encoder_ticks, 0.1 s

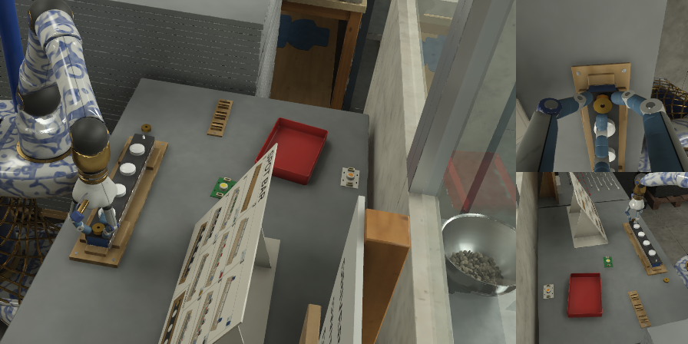R joints 46 23 -14 91 6 66 156, 322 -394 71, 1 -1 -100, -79 61 -1, 32, tips 0 -24 147, 21 12 147, -21 12 146. Torso joints 409. Base. Camera 653 -1353 1110, 0 76 -65, 99 8 10
2567,2304,1886,3087,2118,2804,3826,32,0,-24,147,21,12,147,-21,12,146,409,0,0,2048

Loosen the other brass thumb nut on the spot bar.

2564,2304,1884,3087,2117,2804,3839,32,0,-24,147,21,12,147,-21,12,146,409,0,0,2048
